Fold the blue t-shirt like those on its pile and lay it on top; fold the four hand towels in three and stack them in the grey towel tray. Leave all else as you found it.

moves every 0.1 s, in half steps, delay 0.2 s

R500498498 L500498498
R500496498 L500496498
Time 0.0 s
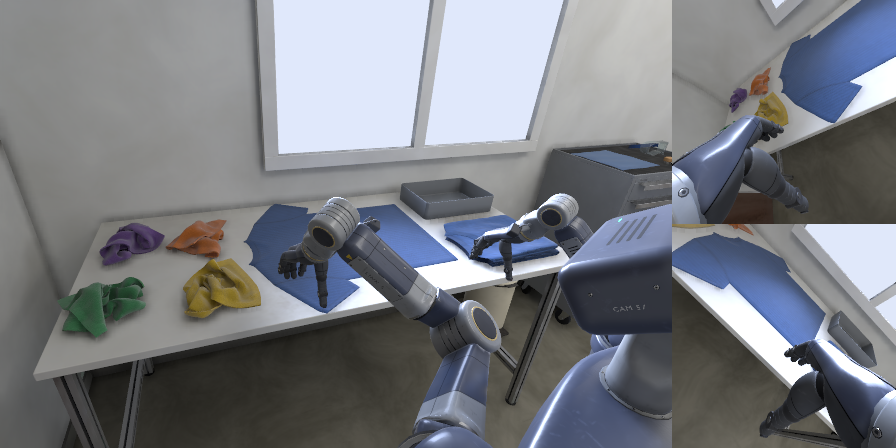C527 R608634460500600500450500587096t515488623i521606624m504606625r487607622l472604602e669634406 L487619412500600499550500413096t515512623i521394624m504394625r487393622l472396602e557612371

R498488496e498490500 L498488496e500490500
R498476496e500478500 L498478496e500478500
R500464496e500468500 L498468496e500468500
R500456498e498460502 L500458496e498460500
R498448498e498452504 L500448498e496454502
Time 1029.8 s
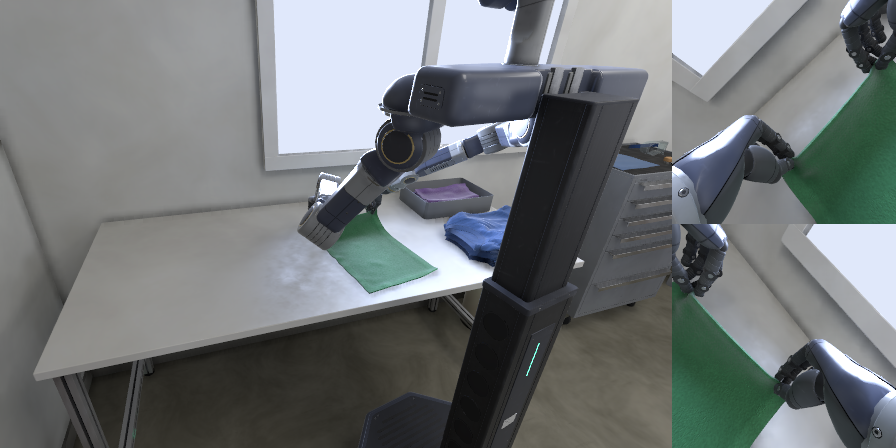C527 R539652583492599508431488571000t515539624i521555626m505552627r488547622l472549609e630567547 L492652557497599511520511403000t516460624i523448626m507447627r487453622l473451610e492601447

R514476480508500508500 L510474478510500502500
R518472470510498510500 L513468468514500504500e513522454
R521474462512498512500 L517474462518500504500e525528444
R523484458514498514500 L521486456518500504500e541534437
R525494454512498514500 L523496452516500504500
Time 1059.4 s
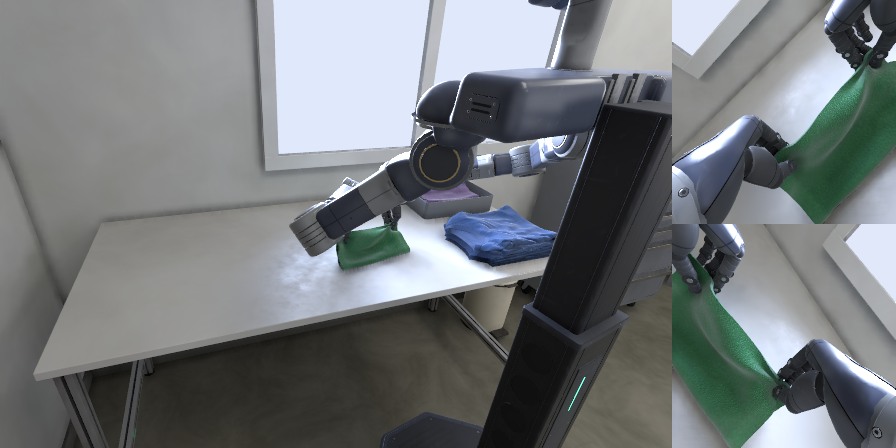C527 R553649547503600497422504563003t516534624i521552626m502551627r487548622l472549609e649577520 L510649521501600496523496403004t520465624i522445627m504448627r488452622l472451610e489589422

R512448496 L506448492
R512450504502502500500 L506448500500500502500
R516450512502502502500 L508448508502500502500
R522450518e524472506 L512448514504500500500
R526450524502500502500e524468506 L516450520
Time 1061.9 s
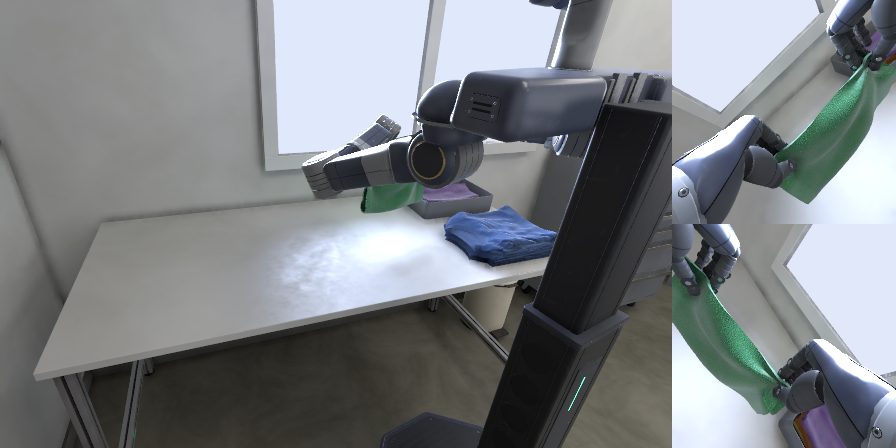C527 R576608572496600503424495564003t515534624i521553626m502551627r487548622l472549609e670558520 L533608545499600505521505402003t519465624i521445627m503448627r488452622l472451610e494570452

hold
hold
hold
hold
hold
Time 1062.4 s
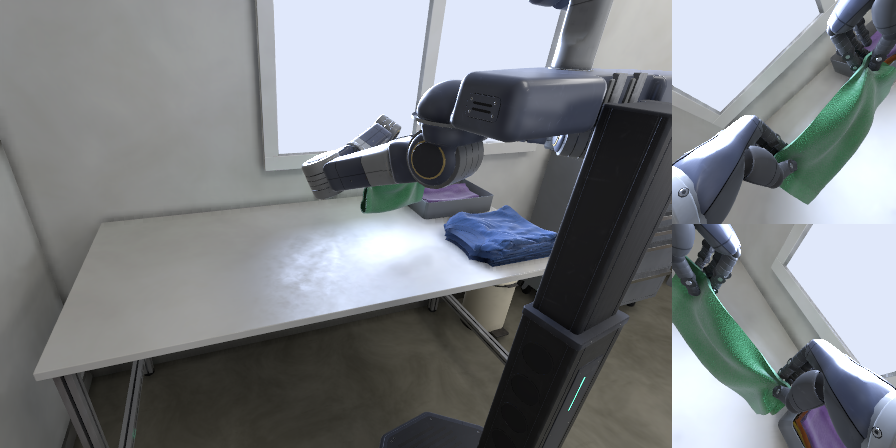C527 R576608572496600503424495564003t515534624i521553626m502551627r487548622l472549609e670558520 L533608545499600505521505402003t519465624i521445627m503448627r488452622l472451610e494570452

B501499499
B504493497
B510484493
B517475489
B522467485
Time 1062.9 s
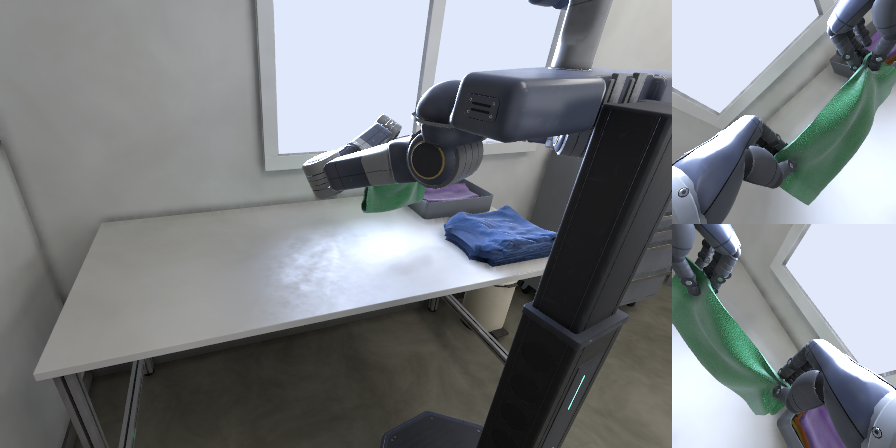C527 R579607574497600504424495565003t515534624i521553626m502551627r487548622l472549609e673558523 L535607548500600505520505402003t519465624i521445627m503448627r488452622l472451610e497570456

B526459482
B530453480
B533449478
B534447476
B535446475
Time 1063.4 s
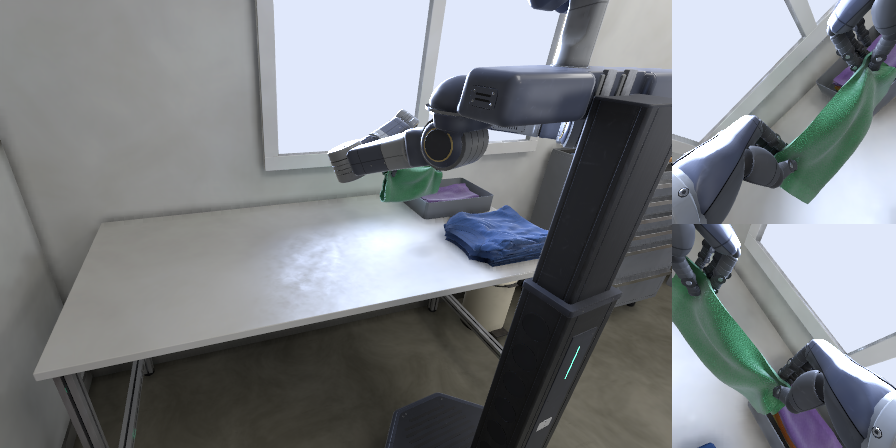C527 R604608600497600504429495570003t515534624i521553626m502552627r487548622l472549609e694558542 L559608577500600505513505401003t520465624i521445627m503448627r488452622l472451610e514570488

B535446476
B534447477
B532451478
B529456480
B524462483
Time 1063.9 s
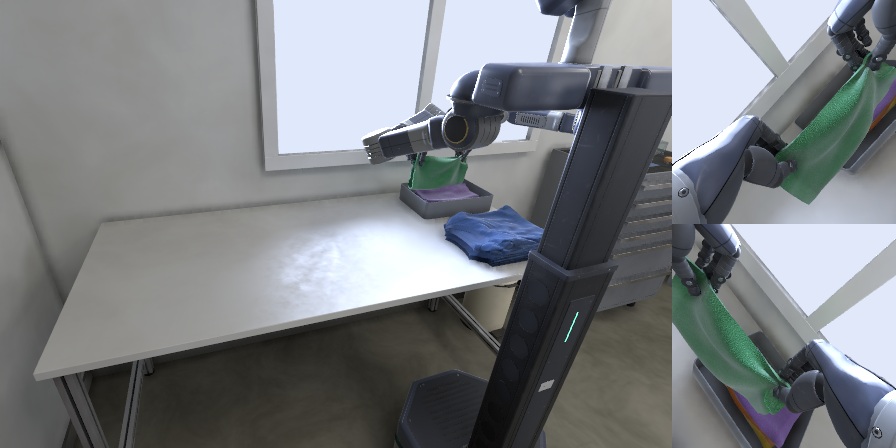C527 R640608630497600504436495576003t515534624i521553626m502552627r487548622l472549609e723558563 L592608611500600505504505400003t520465624i521445627m503449627r488452622l472451610e538570525

B519470487
B514479490
B509487494
hold
hold
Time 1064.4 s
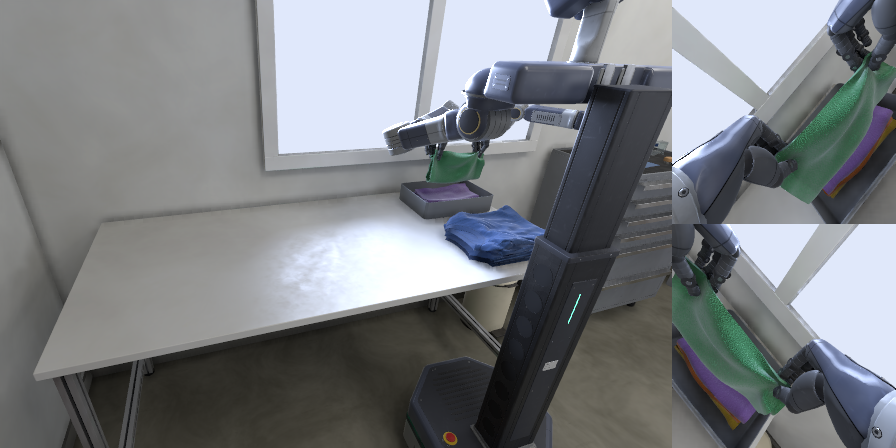C527 R659608643497600504439495579003t515534624i521553626m502552627r487548622l472549609e739558572 L611608627500600505499505400003t520464624i521445627m503449627r488452622l472451610e552570544

hold
hold
hold
hold
hold
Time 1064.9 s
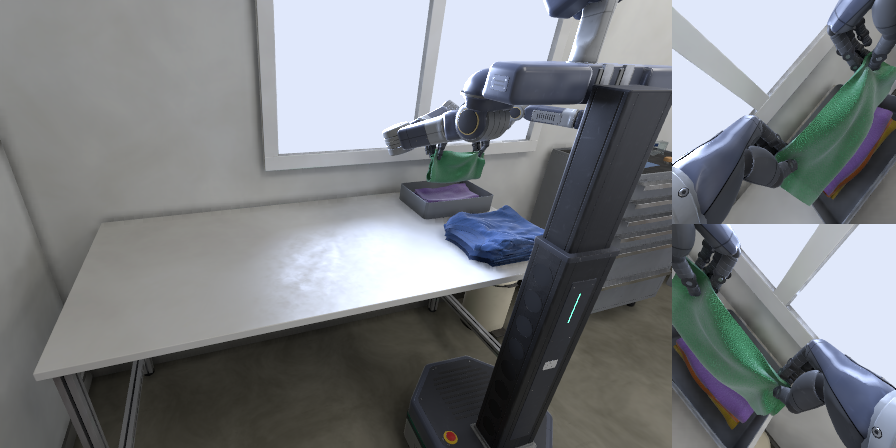C527 R658607642497600504439495579003t515534624i521553626m502552627r487548622l472549609e739558572 L610608626500600505499505400003t520464624i521445627m503449627r488452622l472451610e552570544

hold
hold
R498498496500500500500 L498498496500500500500
hold
hold
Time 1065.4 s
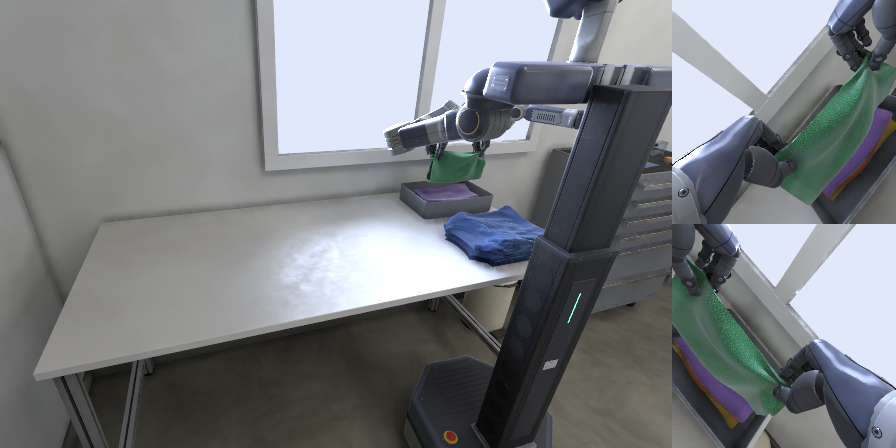C527 R658608643497600504439495579003t515534624i521553626m502552627r487548622l472549609e739558573 L610608626500600505499505400003t520464624i521445627m503449627r488452622l472451610e553570544

hold
hold
hold
hold
hold
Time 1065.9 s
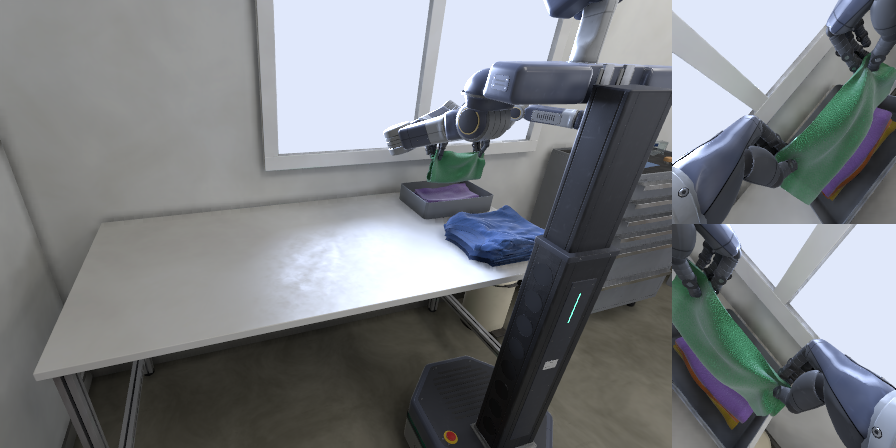C527 R658608643497600504439495579003t515534624i521553626m502552627r487548622l472549609e739559573 L610608627500600505499505400003t520464624i521445627m503449627r488452622l472451610e553570544

hold
hold
R504506492 L500508492
R508516486 L502518486
R510528482 L504528484
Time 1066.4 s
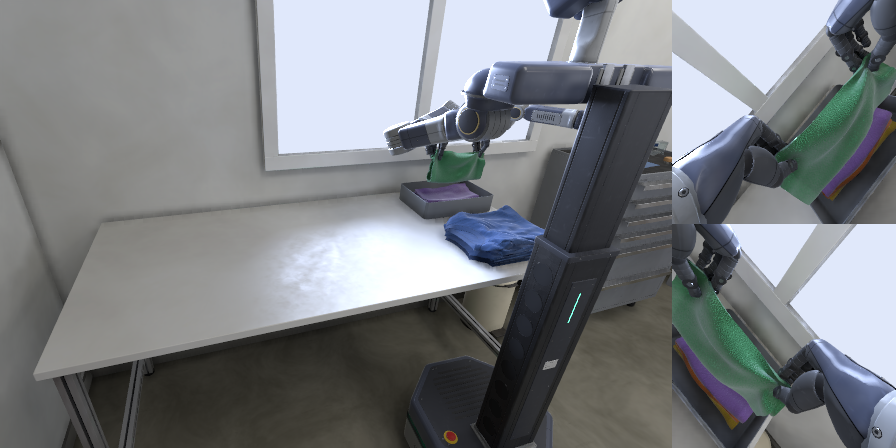C527 R658608642497600504439495579003t515534624i521553626m502552627r487548622l472549609e739559572 L610609626500600505499505400003t520464624i521445627m503449627r488452622l472451610e553571544

R510536482500502498500 L506534484
R510540486498502498500 L504540486498500500500
R506544490e498520494 L502544490
R504544494e496518496 L500544494
R506542498500500498500e492516500 L500542498
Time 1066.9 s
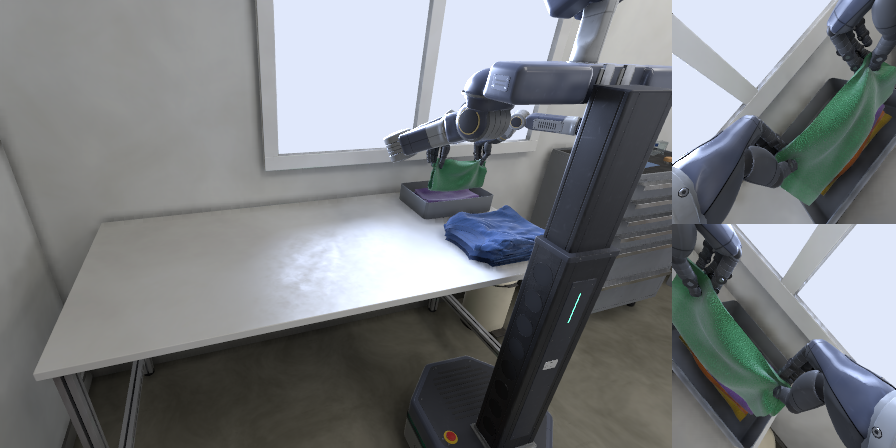C527 R660618639497600503440496580003t515534624i521553626m502552627r487548622l472549609e740564569 L612618623500600504499504400003t520464624i521445627m503449627r488452622l472451610e553576541

R502538504498500496500 L498538504498500500500
R498534510496502496500 L494534510496500500500
R496526514 L492526512496500500500
R496518512498500498500 L492518512496500500500e506494508
R498508506 L494508506
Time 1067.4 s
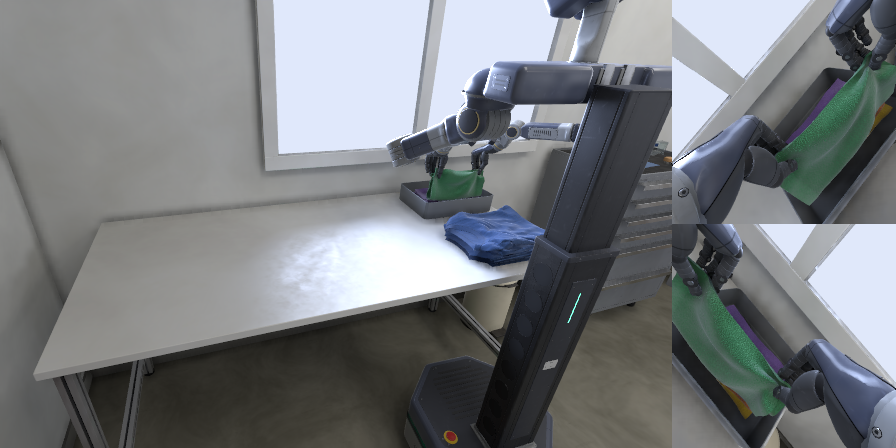C527 R660628641500600501440499580003t515534624i521552626m502552627r487548622l472549609e737568570 L612628625500600501498501400003t520465624i521445627m503449627r488452621l472451610e556579541

L496502500
R502498498
hold
hold
R500504504 L494502502
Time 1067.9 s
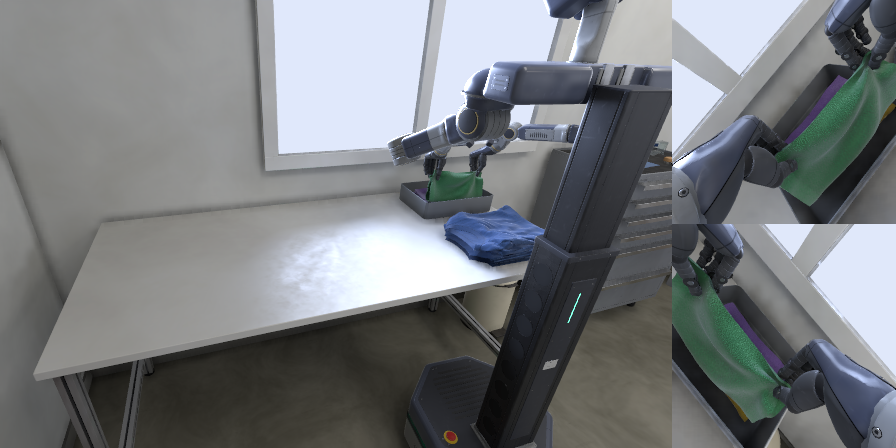C527 R660630642500600500440500580003t515534624i521552626m502552627r487548622l472549609e736568571 L612630626500600500498500400003t520465624i521445627m503449627r488452621l472451610e556579542

R498508510 L494506508
R498510516498500498500 L492510514498500500500
R498514520 L490514520
R498518522 L490516522498498500500
R498520522498502498500 L490518522
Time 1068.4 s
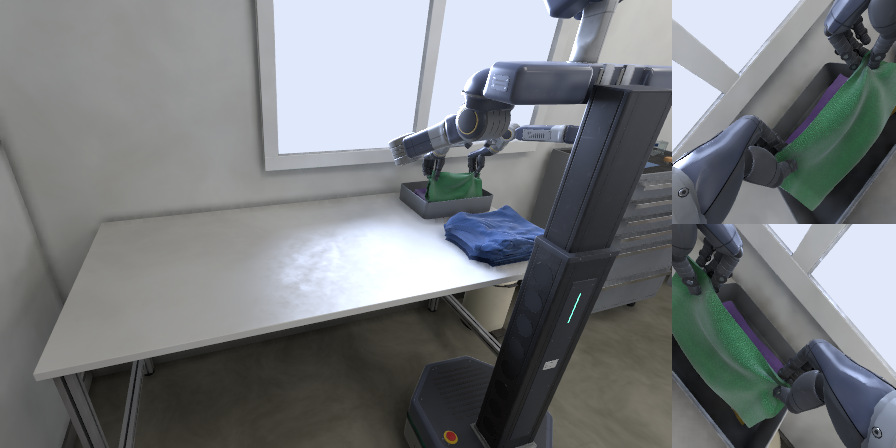C527 R659632645501600499439501580003t515534624i521552626m502552627r488548622l472549609e732569573 L611632630500600499498499400003t520465624i521445627m503449627r488452621l472451610e558579543

R496520522 L488520522498500502500
R496520522500500498500 L488520522
R496522522500500498500 L488520522498500500500
R496522522498500498500 L488522522
R494522522e464502517 L488522520498498500500
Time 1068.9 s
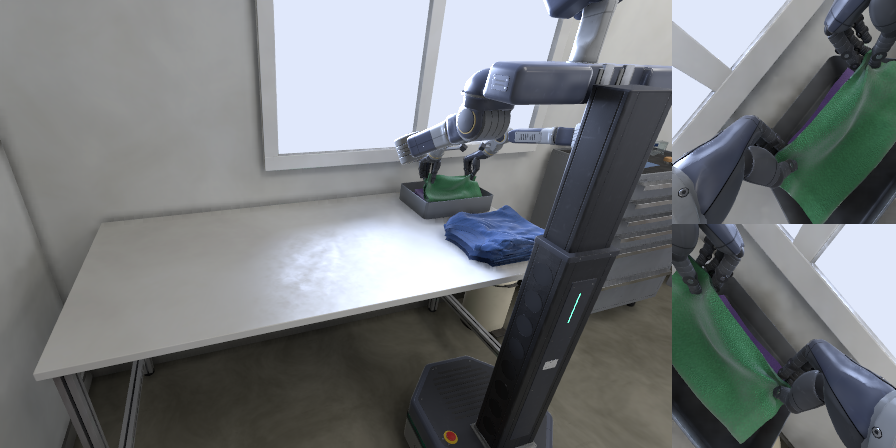C527 R657639652502600498440503580003t515534624i521552626m502551627r488548622l472549609e725571576 L609638636500600497498497400003t520465624i521445627m503449627r488452621l472451610e564578546

R494524522500500498500 L488522520
R496524520 L488524518
R498524516500502498500 L488526516500500500500
R498524514 L490524512
R498522512 L490522510
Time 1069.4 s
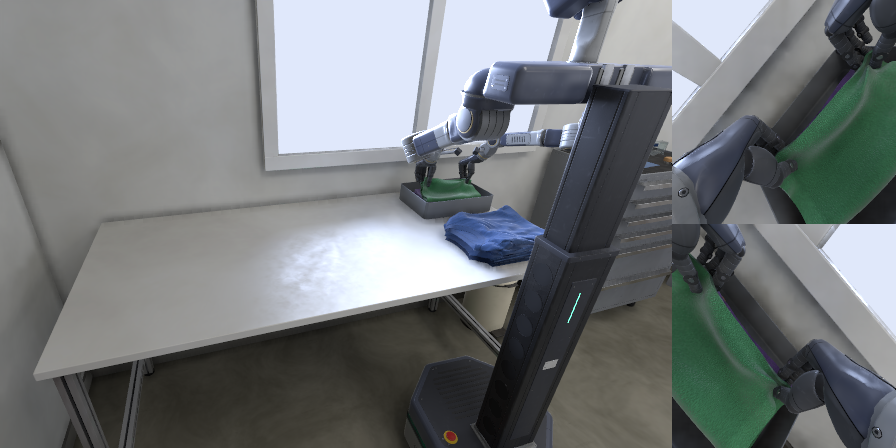C527 R655645658503600496440505580003t515534624i521552626m502551627r488548622l472549609e717573579 L607645642500600495499495400003t520465624i521445627m503449627r488452621l472451610e570578549

R500518510 L492518508
R502514506 L492514504
R502508502 L494506500
hold
hold
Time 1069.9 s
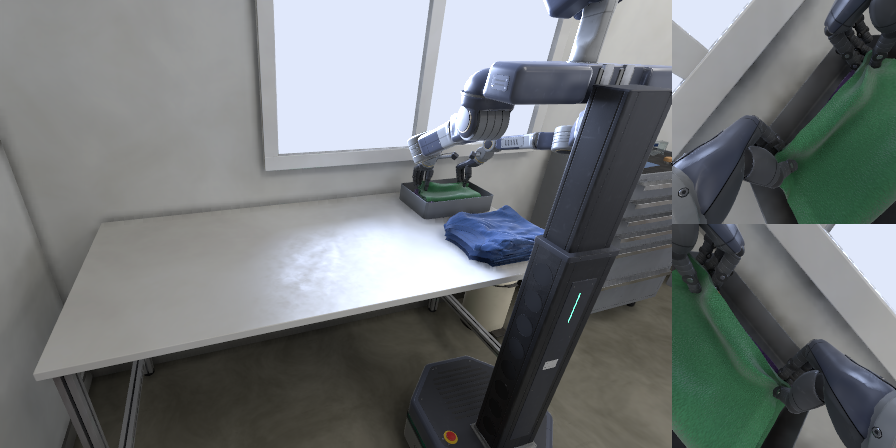C527 R654650660503600496440505580003t515534624i521552626m502551627r488548622l472549609e712575580 L606650644500600495498495400003t520465624i521445627m503449627r488452621l472451610e575578550

hold
R502498500 L494498500
R500498504 L492498504
R500498506 L492498506
R500500506 L494498504
L494498500
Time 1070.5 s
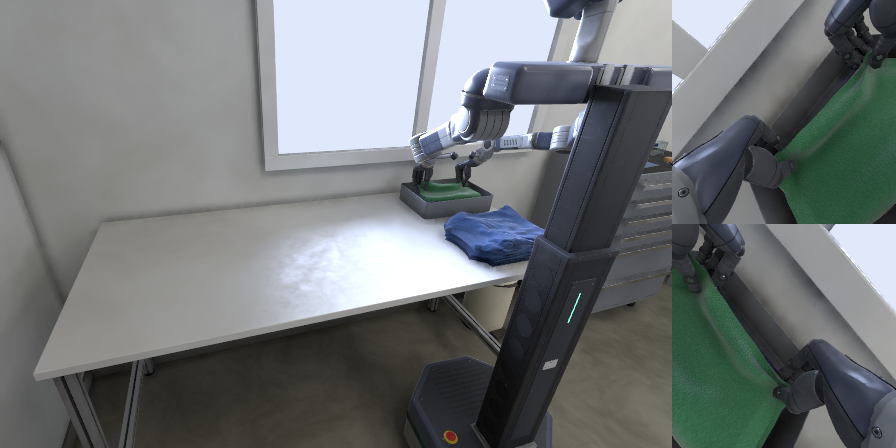C527 R654650661503600496440505580003t515534624i521552626m502551627r488548622l472549609e710575581 L606650646500600495499495400003t520465624i521445627m503449627r488452621l472451610e576578551

hold
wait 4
L500498496500500500500
hold
hold
hold
